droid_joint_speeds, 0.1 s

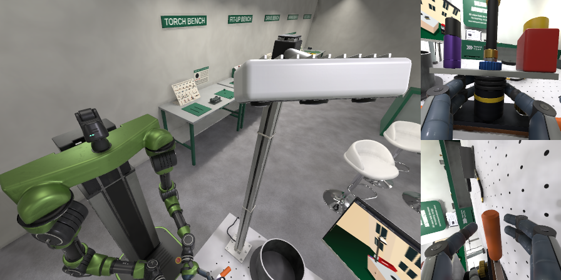R joints -37 -21 105 -118 -50 -67, 504 -108 800, 91 -13 -39, -39 5 -92, 45, tips 0 -32 146, 12 31 146, -12 31 146. L joints -21 -18 107 92 -27 -2, 539 25 843, 99 -14 0, -14 -99 0, 39, tips 0 27 144, 12 -32 147, -12 -28 147. Torso joints 516. Base. Camera 692 -143 1866, -51 62 -59, 77 64 1

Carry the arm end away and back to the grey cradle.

[-0.09, -0.05, 0.06, 0.05, -0.07, -0.07, 0.64, 0.000, 0.000, 0.000, 0.000, 0.000, 0.000, 0.000, 0.000, 0.000, 0.00, 0.00, 0.00, 0.00, 0.00, 0.00, 0.81, 0.000, 0.000, 0.000, 0.000, 0.000, 0.000, 0.000, 0.000, 0.000, 0.000, 0.000, 0.000, 0.00]
